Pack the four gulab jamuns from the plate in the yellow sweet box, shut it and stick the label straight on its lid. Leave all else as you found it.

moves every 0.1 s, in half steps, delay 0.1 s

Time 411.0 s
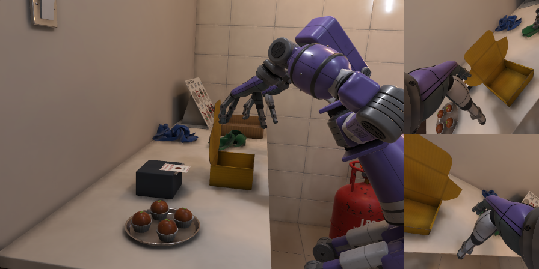C513 R557550557500600500412500548096t515488623i521606624m504606625r487607622e602505617 L533541486500600500588500452096t515512623i521394624m504394625r487393622e598521421

hold
Lm500502500
Li498500500m500519499r500511501
Li496500500m500544485r500542494
Li495500500m502554462r502563467
Lm502539457r503549448
Li498500500m502516471r502521457
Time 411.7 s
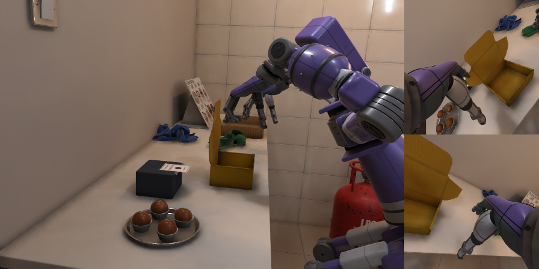C513 R557550557500600500412500548096t515488623i521606624m504606625r487607622e602505617 L533541486500600500588500452075t515512623i516395624m505449598r489451601e598521421

Lr501502478
Lm500501494r500499492
Lm500500495
Rm500498500 Lr500500499
Ri498500500m500481499r500489501
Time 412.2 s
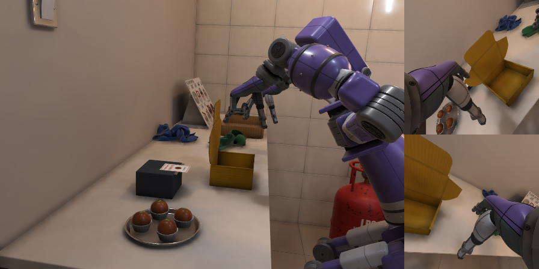C513 R557550557500600500412500548096t515488623i521606624m504606625r487607622e602505617 L533541486500600500588500452072t515512623i515394624m506457575r490460566e598521421

Ri496500500m500456485r500458494
Ri495500500m502446462r502437467
Rm502461457r503451448
Ri498500500m502484471r502480459
Rr501497481
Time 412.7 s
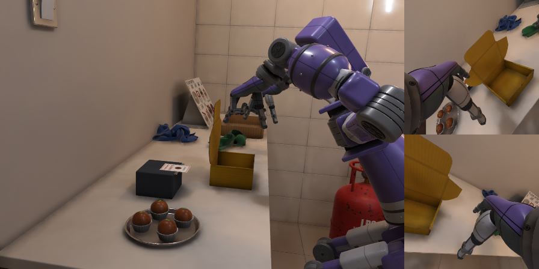C513 R557550557500600500412500548072t515488623i516604624m506545584r490540580e602505617 L533541486500600500588500452072t515512623i515394624m506457574r490460566e598521421

Rm500499494r500499493
Rm500500495r500500495
R500496500 L500496500
R500484500r500501498e498496499 L500484500e504482499
R502470499e498486499 L502470499e507464498
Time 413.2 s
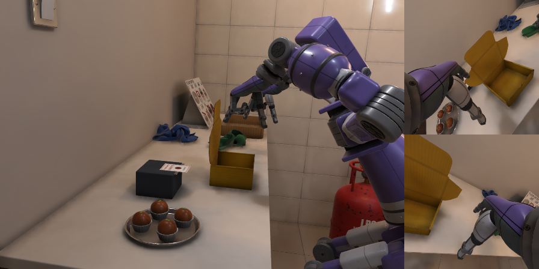C513 R557549557500600500412500548072t515488623i515606624m506544574r490540567e602505617 L533540486500600500588500452072t515512623i515394624m506457574r490460566e598521421

R502456499e499474498 L502456499e507454498
R501448498e503468497 L500448500e501454498
R500454500e503468497 L500454500e498460499
R500460500e504468499 L500460500e499464498
R500462500501500502500e504466499 L500462500e501464498
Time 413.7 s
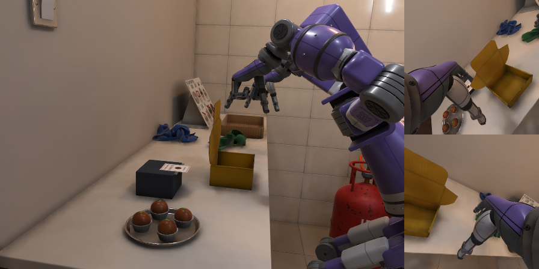C513 R557538557500600500412500548072t515488623i515606624m506544574r490540566e602498617 L533529486500600500588500452072t515512623i515394624m506457574r490460566e598510421

R500464500e502470499 L500464500e499466498
R500464500500500500500e502468499 L500462500e499466498
R499462502e504466499 L498462499501500502500e499464498
R499460502e504464499 L498460501e499460498
R500456500e505462497 L499456502500500500500e496458499
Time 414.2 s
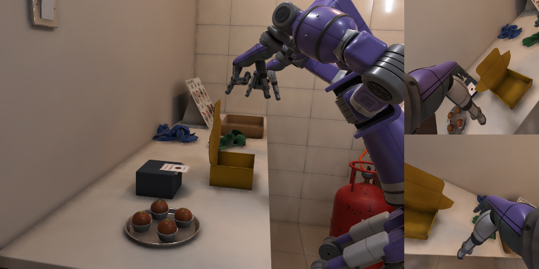C513 R557528557500600500412499548072t515488623i515606624m506544574r490540566e603489616 L533518486499600500588501452072t515512623i515394624m506457574r490460566e598501420

R500456500e505462497 L500456500e496460501
R500460500e505464497 L500460500e496462499
R500464500e502466499 L500462500e496464499
R498466499e502466499 L500464500e497462497
R498474501e502472501 L498474501e499466498
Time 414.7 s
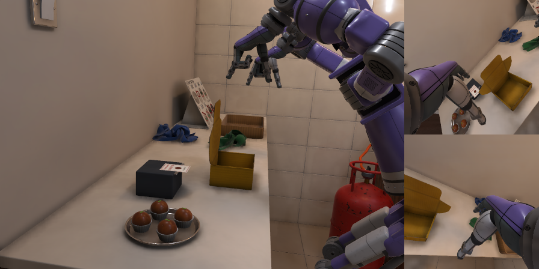C513 R557517557499600500412499548072t515488623i515606624m506544574r490540566e605480616 L533507486499600500588501452072t515512623i515394624m506457574r490460566e597491420

Re499488502 Le498480499
hold
hold
hold
L501498498500500500500
hold
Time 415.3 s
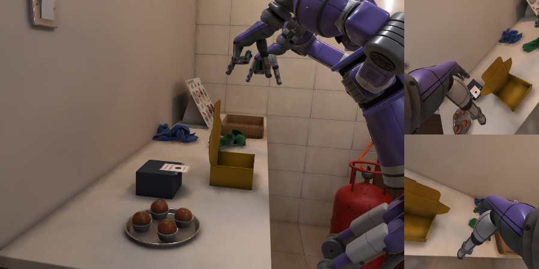C513 R557515557500600500412499548072t515488623i515606624m506544574r490540566e605477616 L533505486499600500588501452072t515512623i515394624m506457574r490460566e596486420

L500500500 B499502500
B495507501
B491513502
R502498494501500498500 B487519502
B484525502
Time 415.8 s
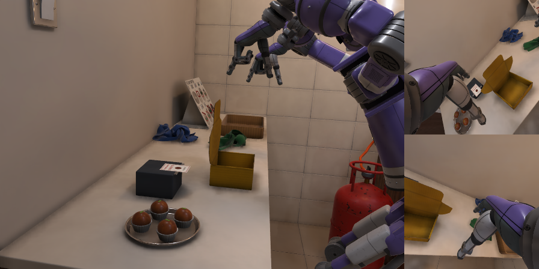C513 R557515553500600500412500548072t515488623i515606624m506544574r490540566e605477613 L533505482500600500588500452072t515512623i515394624m506457574r490460566e597486416

R499500498500500500500 B481529503
B478532504
B476535504
B475536504
B475538504
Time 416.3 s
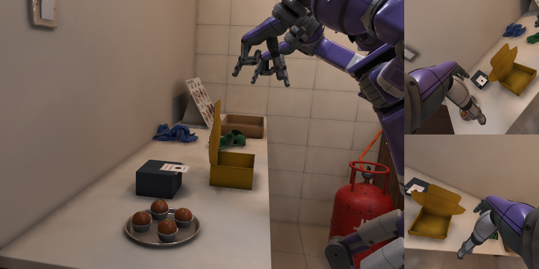C513 R558515532500600500412500547072t515488623i515606624m506544574r490540566e605477594 L536505461500600500588500453072t515512623i515394624m506457574r490460566e600486397

B476537504
B476536503
B478532503
B480529503
B484524503
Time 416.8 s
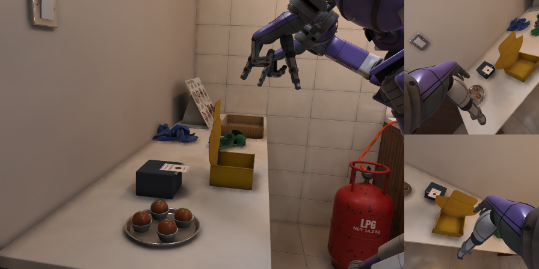C513 R560514508500600500411500546072t515488623i515606624m506544574r490540566e606477570 L538505437499600500589501454072t515512623i515394624m506457574r490460566e604486374

B487520502
R499500502 B491514502
B494508501
hold
hold
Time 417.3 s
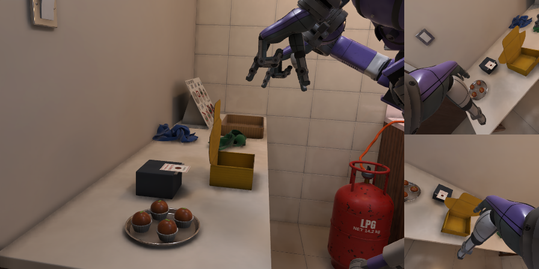C513 R561514498500600500411500545072t515488623i515606624m506544574r490540566e607477559 L540505426500600500589501455072t515512623i515394624m506457574r490460566e606486362

hold
hold
hold
hold
hold
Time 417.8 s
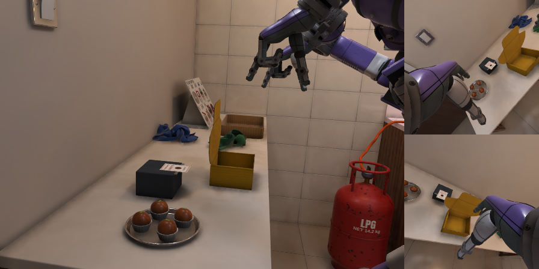C513 R561514499500600500411500545072t515488623i515606624m506544574r490540566e607477559 L540505427500600500589500455072t515512623i515394624m506457574r490460566e606486362

R497510522500494506500t500502500i500499500e519496525
R494522544501486515500t500507502i500493502e538500552
R491532566501480523500t500512501i500488501e552522580
R491540579500476525500t500515501i500485501e557554595
R488546587500472527500i500488500e570580603
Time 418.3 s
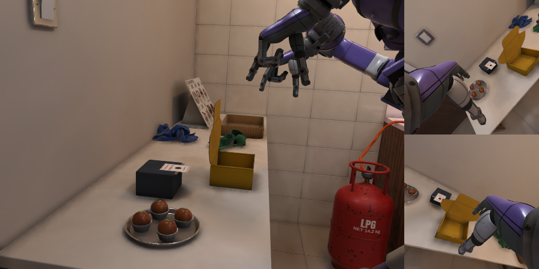C513 R559519509488599500407489536056t515498625i515595626m506544574r490540566e614478568 L540505427500600500589501455072t515512623i515394624m506457574r490460566e606486362

R488546589501472530500t500510500i500488500e584584597
R488548589501472530500t500511500i500488500e598584587
R488546589501472530500t500511500i500489500e612578575 Le498502499
R488546589501474530500t500509500i500495500
R487546591500474532500t500502499i500495499
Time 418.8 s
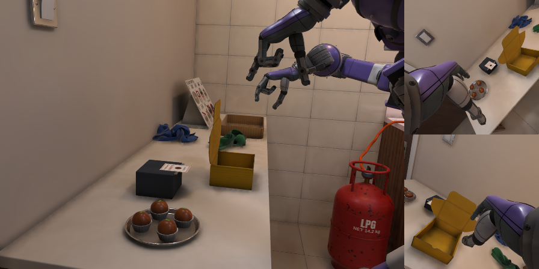C513 R555531531463593495407464512030t515515625i515576626m506544574r490540566e636498592 L540505427499600500589501455072t515512623i515394624m506457574r490460566e605487362

R487548591500472532500t501516497i502481496m500500498r500500498
R487548592500472532500t500502500i499500500m500500501r500500501
R488546589501472530500t500510499i500493499m500500499r500500499
R488546587501472530500t499494501i498509502m500500501r500500501e557542500
R487548586501472530500i499506501e539540498
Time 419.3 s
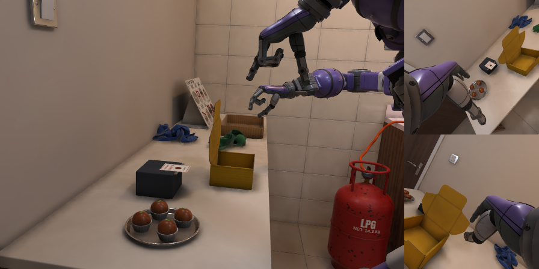C513 R551543555443580484420441489014t515526624i516567624m506543573r490540565e663513599 L540505427499600500589501455072t515512623i515394624m506457574r490460566e605487362

R487546586501474530500e509516499
R487532572500480525500e494502500
R490520549500486519500i500501500e487500500
R497512522499492508500e492502499
R498504508
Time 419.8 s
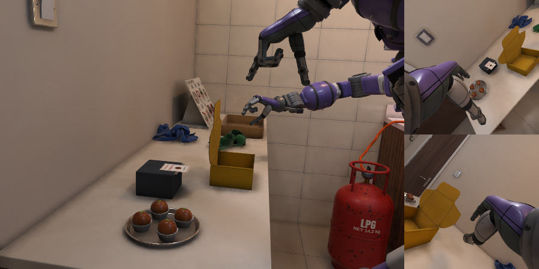C513 R548552572431567473437426476025t515519624i515574626m506543574r490540566e666517599 L540505427499600500589501455072t515512623i515394624m506457574r490460566e605487362

hold
hold
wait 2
L498500499
L490500497502502501500
L475498492504504501500
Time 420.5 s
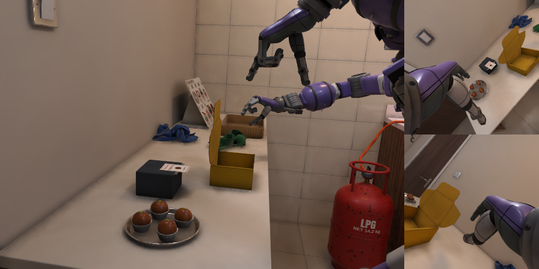C513 R548552572431567473438426475025t515519624i515574626m506543574r490540566e665518599 L540505427500600500589500455072t515512623i515394624m506457574r490460566e605487362

L457498484508506502500
L438502478511510506500
L423510471510512508500
L407520463510512509500e458540505
R500500500 L392532456509512511500e448548510
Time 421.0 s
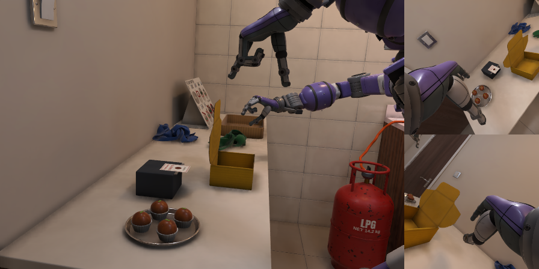C513 R548552572431567473437426475025t515519624i515574626m506543574r490540566e665518599 L527506422497600507586507449072t515512623i515394624m506457574r490460566e600491362

L387548453507512511500e443554515
L382566449502512513500e441550521
L380584450496512513500
L385600452490510511500
L394608457484510511500e440542535
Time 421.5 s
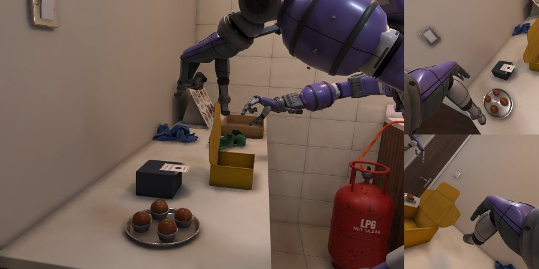C513 R548552572431567473437426475025t515519624i515574626m506543574r490540566e665518599 L498520410488599512578517440072t515512623i515394624m506457574r490460566e585505367

L406614461479510512500e443534538
L419606465475512511500e448528542
L433600467474512508500e452524543
L446588472472510508500e460520539
L457572476473510506500e467516537
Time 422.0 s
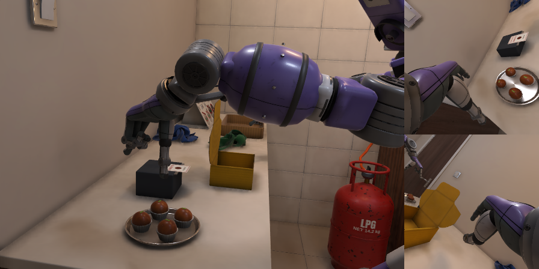C513 R548552572431567473437426475025t515519624i515574626m506543574r490540566e665518599 L474548400481598497570511429072t515512623i515394624m506457574r490460566e570514378

L468560481477510505500e473512531
L477540486482508505500
L487524489489504503500
L494512494493502502500
hold
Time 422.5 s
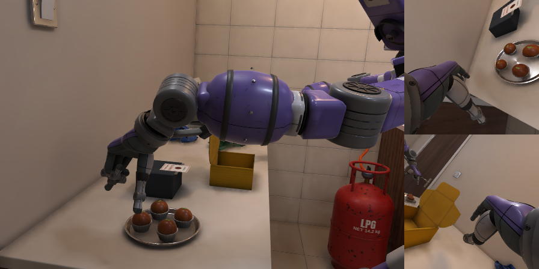C513 R548552572431567473437426476025t515519624i515574626m506543574r490540566e665518599 L466561395477595481564501423072t515512623i515394624m506457574r490460566e564517386

hold
hold
L513510517t500495501i500505501
L529524535t500489502i500510502
L546536553t500488501i500512501
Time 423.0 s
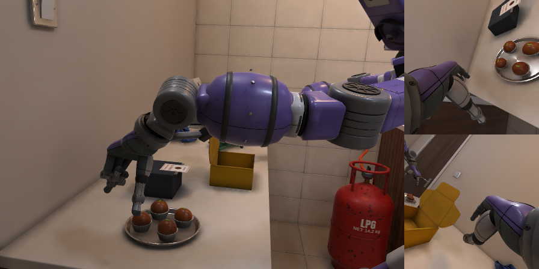C513 R548552572431567473437426476025t515519624i515574626m506543574r490540566e665518599 L467562395476595480564500423069t515511623i515396624m506457574r490460566e564517385

L557544565t500488500i500513500
L561548571t500490500i500511500
L559546570t500495500i500505500
L549538556503498499500t500495500i500504500
L536526539
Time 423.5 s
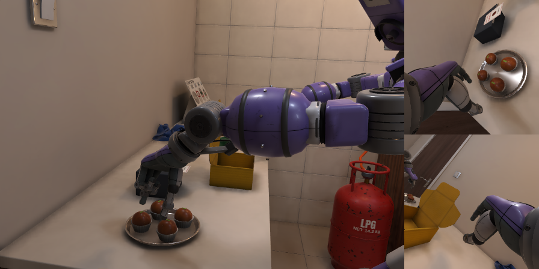C513 R548552572431567473437426475025t515519624i515574626m506543574r490540566e665518599 L480573411476595480564500423043t515494625i515414625m506457574r490460566e574517375

L518512521i500504500
Lt501486499i501516499m500500498r500500498
Lt500499500i500502500m501500500r500500499
Li499495500m500500501r500500501
Lm500500501r500500501
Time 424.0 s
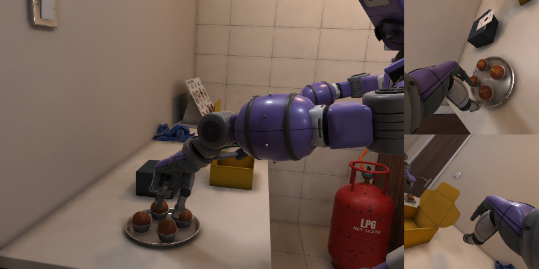C513 R548552572431567473437426475025t515519624i515574626m506543574r490540566e665518599 L485577416476595480565500424028t516484624i516426625m506457573r490460565e575516374

hold
hold
L499518504498502499500
L498534506
L500544506
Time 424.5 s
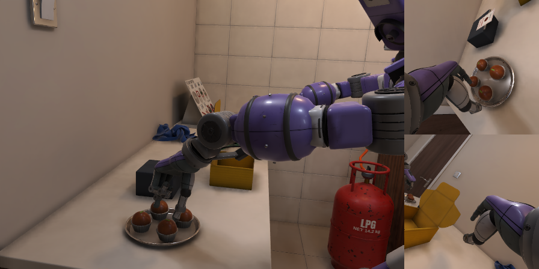C513 R548552572431567473438426475025t515519624i515574626m506543574r490540566e665518599 L485578417476595480564500423038t515490625i515417625m506457574r490460566e575517374

L501544504
L499538502
L500532500t500497500i500503500
L500522500t500491500i500508500
L500510500t499488500i500512500
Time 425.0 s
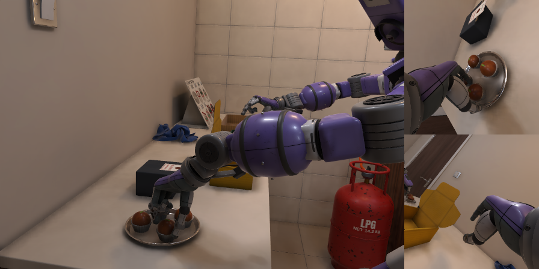C513 R548552572431567473437426475025t515519624i515574626m506543574r490540566e665518599 L485588418477595480564499423037t515489625i515418625m506457574r490460566e573520376

Lt500493500i500507500
Lt500498499i501503499m500500499r500500499
Lt501499499m500500497r500500497
Lt501496499i501505499
L500496500m500500497r500500497
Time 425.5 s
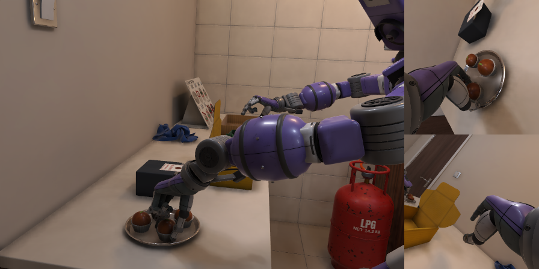C513 R548552572431567473437426475025t515519624i515574626m506543574r490540566e665518599 L485589418477595480564499423028t515483624i515424625m506456573r490460565e573521376

L500480500
L503460503t500495500i500504500m500500497r500499498
L511444516
L523438533
L536444552
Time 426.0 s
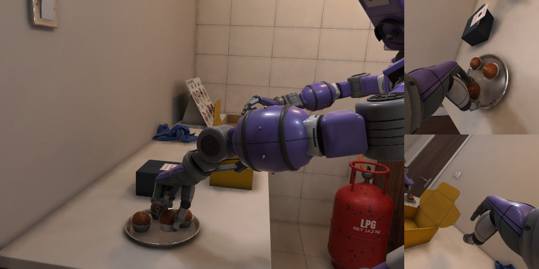C513 R548552572431567473437426475025t515519624i515574626m506543574r490540566e665518599 L486582419476595480564500423028t516483624i515424625m506456568r490459561e574518375

L547450570
L553460583502500501500
L556470588e492494506
L557478590
L555482590
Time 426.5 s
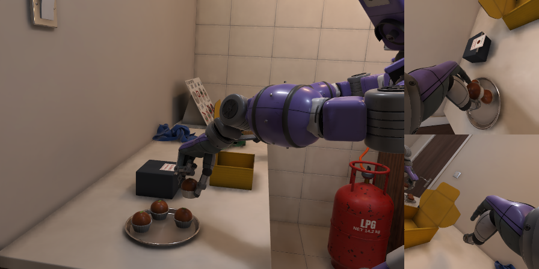C513 R548552572431567473437426475025t515519624i515574626m506543574r490540566e665518599 L498571437476595480564500423027t516483625i515424625m506457568r490459561e575516374

L554488591
L554490593
L551492595
L549494596
L546496597e451524566
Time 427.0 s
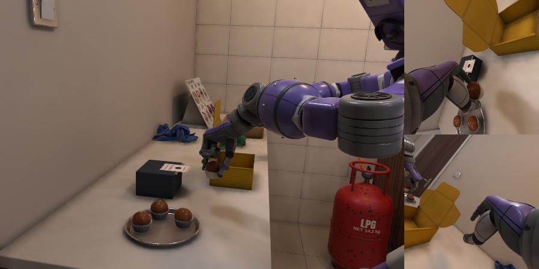C513 R548552572431567473437426475025t515519624i515574626m506543574r490540566e665518599 L512567461476595481564500423027t516483625i515424625m506457568r490459561e567520382

L544500598
L537502598
L534504602
L528506602
L525506605
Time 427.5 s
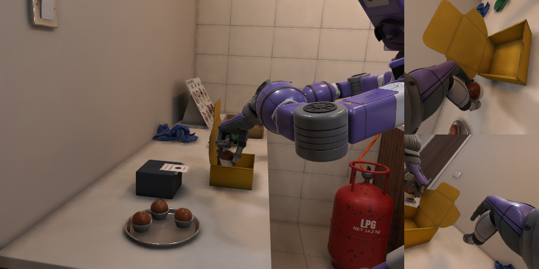C513 R548552572431567473437426475025t515519624i515574626m506543574r490540566e665518599 L522567487476595481564500423027t516483625i515424625m506457568r490459561e555528402

L519508603
L514510606500502500500e482512606
L508510599e490508600
L503510594e495504591
L500510571
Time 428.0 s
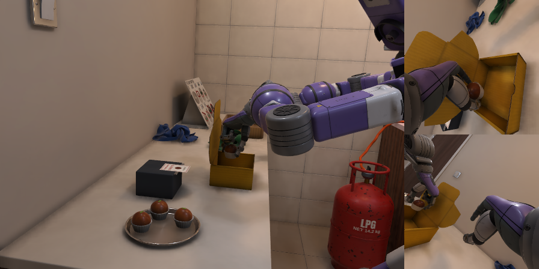C513 R548552572431567473437426475025t515519624i515574626m506543574r490540566e665518599 L527569514476595480564500423027t516483625i515424625m506457568r490459561e550533430

L498508550
L498502525
L499500508
hold
hold
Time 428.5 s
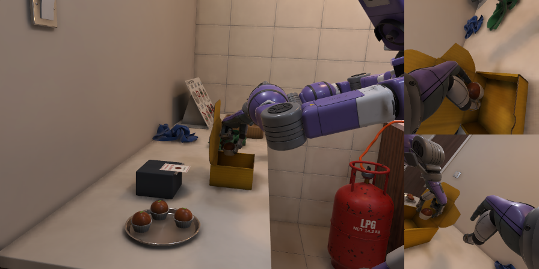C513 R548552572431567473437426475025t515519624i515574626m506543574r490540566e665518599 L527571525476595480563500423027t516483625i515424625m506457568r490459561e550534441

L500518500
L497536501500498500500
L498554499
L498562499
L500558500
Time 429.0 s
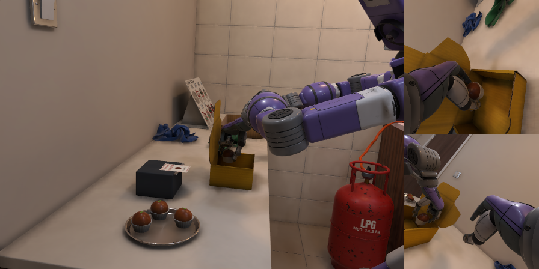C513 R548552572431567473437426476025t515519624i515574626m506543574r490540566e665518599 L526579525476595480564500423027t516483625i515424625m506457568r490459561e551537441

L500544500
L500534500e504510499
L502528501t500497500e503506499
L500516500t500499500i500501500
L500508500t500501500i500499500
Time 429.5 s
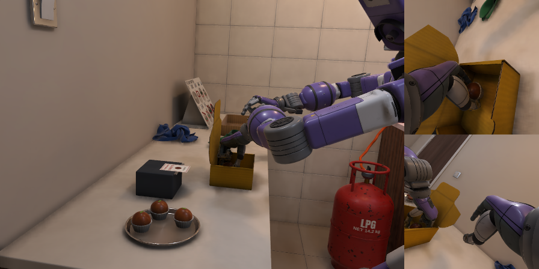C513 R548552572431567473437426475025t515519624i515574626m506543574r490540566e665518599 L526589525476595480564500423028t515483625i515424625m506457568r490459561e553542440

L500502500t500501500i500498500
Lt500502500i500498500
Lt500503500i500498500
Li500498500
Lm500500503r500501502
L500496500i500499500m500500504r500501504
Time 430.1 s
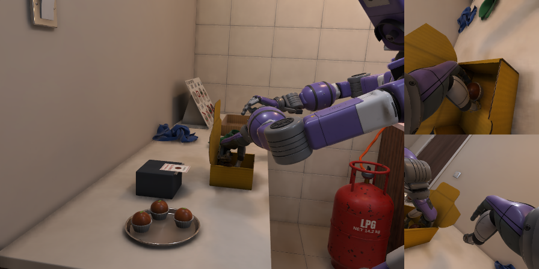C513 R548552572431567473437426475025t515519624i515574626m506543574r490540566e665518599 L526590525476595480564500423033t515487625i515421625m506457568r490459561e553542440

L500478500m500500504
L499456497t500502500i500497500m500500503r500500503
L498434493t500503500i500496500m500500502
L498424480499502502500i500497500
L496440448497504503500
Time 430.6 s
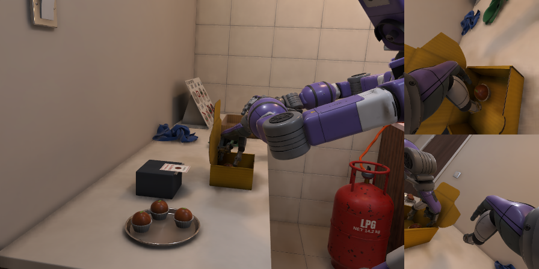C513 R548552572431567473438426476025t515519624i515574626m506543574r490540566e665518599 L526580524476595481564500423037t515489625i515417625m506457574r490460566e552539440

L494462414496506505500e492472415
L492484394497506503500
L488492389497508503500
L486500388495508503500
L482500393496506505500
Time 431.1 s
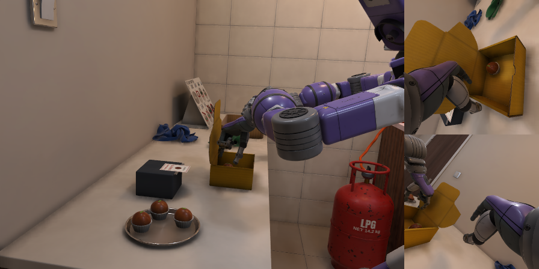C513 R548552572431567473438426475025t515519624i515574626m506543574r490540566e665518599 L524572501471593480559501419038t515490625i515417625m506457574r490460566e551533418

L477502396496506505500
L471504396497506503500e540466404
L461504395497506503500e544460409
L452504402497504503500
L439508409497504501500
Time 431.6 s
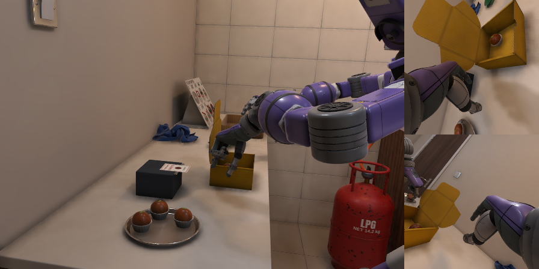C513 R548552572431567473438426476025t515519624i515574626m506543574r490540566e665518599 L516573473466592479554501416038t515490625i515417625m506457574r490460566e561526392

L430508418497504501500
L418508423499504504500
L416508430499504504500
L413506432
L413506432499502502500
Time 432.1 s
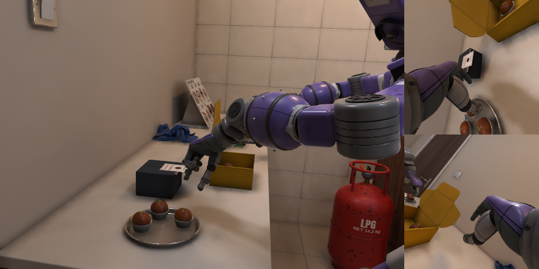C513 R548552572431567473437426476025t515519624i515574626m506543574r490540566e665518599 L496575453463591479551500414038t515490625i515417625m506457574r490460566e568521382

L418506429499502502500
L421506426497502501500
L427504426
L437504429499502502500e490500511
L452504442e491498510
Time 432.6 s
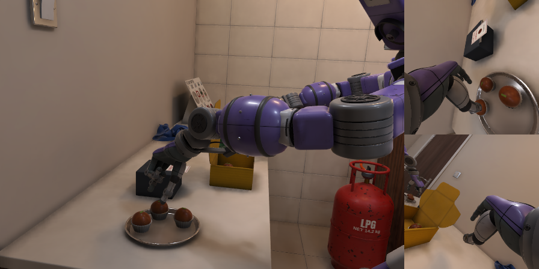C513 R548552572431567473437426475025t515519624i515574626m506543574r490540566e665518599 L476576434463590478550500414038t515490625i515417625m506457574r490460566e566521383

L468502458
L484502478
hold
L500502500
hold
hold
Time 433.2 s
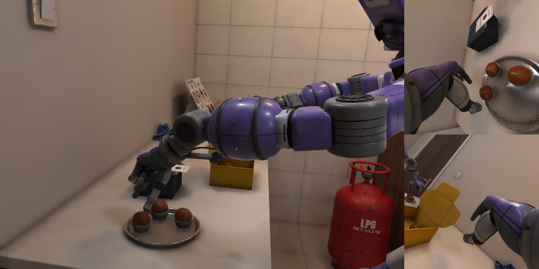C513 R548552572431567473437426475025t515519624i515574626m506543574r490540566e665518599 L470577426462590479550500413038t515490625i515417625m506457574r490460566e565521385

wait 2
L500516500
L499534502497500501500
L499544502
L500542500
L501538498
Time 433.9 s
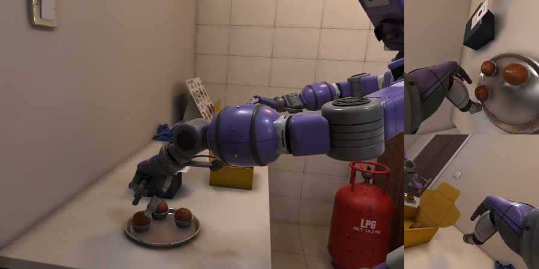C513 R548552572431567473437426476025t515519624i515574626m506543574r490540566e665518599 L470582427462590478550500413038t515490625i515417625m506457574r490460566e564523386

L500532500t500497500i500503500
L500522500t500492500i500508500
L500510500t500488500i500512500
L500502500t500489500i500511500
Lt500499499i501503499r500500499
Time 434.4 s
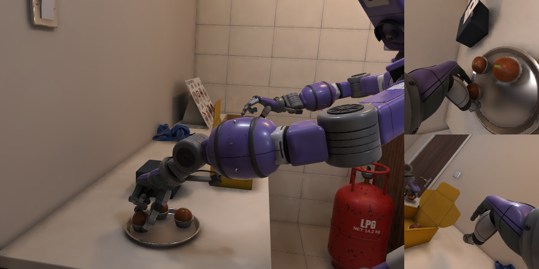C513 R548552572431567473437426475025t515519624i515574626m506543574r490540566e665518599 L470589426462590478550500413028t515483625i515423626m506457574r490460566e564526387

Lt500499499i501503499m500500497r500500497
hold
L500496500t500494500i500504500m500500497r500500497
L500480500m500500497r500499498
L501460503503500499500
